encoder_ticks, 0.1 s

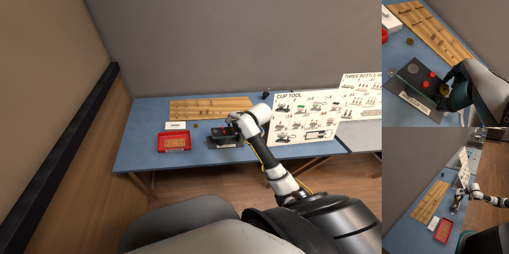R joints 2 34 123 25 -85 20, 436 -340 127, 0 -1 -100, 100 -6 0, 21, tips 16 21 125, 15 72 125, 7 44 74, -10 40 66, -21 39 60. Torso joints 444. Base. Head -15 50. Camera 67 -23 663, 62 -17 -77, -26 -97 0
2076,2430,3448,2332,1080,2278,21,16,21,125,15,72,125,7,44,74,-10,40,66,-21,39,60,444,0,0,2048,1877,2617

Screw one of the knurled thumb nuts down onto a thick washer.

2061,2499,3444,2442,1137,2221,21,16,22,124,15,72,125,6,44,74,-10,40,66,-21,39,60,444,0,0,2048,1877,2617
